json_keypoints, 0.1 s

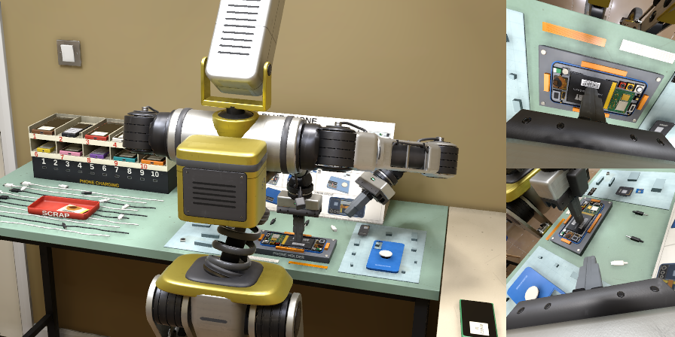R 403 -226 78, -45 61 -65, 81 59 0, 0. L 291 -104 36, 0 0 -100, 4 100 0, 0. Base. Camera -1453 -405 871, 91 22 -34, 24 -97 1
{"right": {"points": [456.6, -299.8, 155.5, 394.5, -231.9, 77.8, 410.7, -220.1, 77.8]}, "left": {"points": [291.0, -104.1, 156.4, 291.4, -94.5, 36.3, 290.6, -114.4, 36.4]}, "base": [0.0, 0.0, 0.000]}

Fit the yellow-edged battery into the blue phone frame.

{"right": {"points": [457.5, -300.4, 155.0, 395.3, -232.4, 77.4, 411.5, -220.6, 77.4]}, "left": {"points": [291.2, -104.2, 158.4, 291.4, -94.4, 38.3, 290.7, -114.5, 38.4]}}
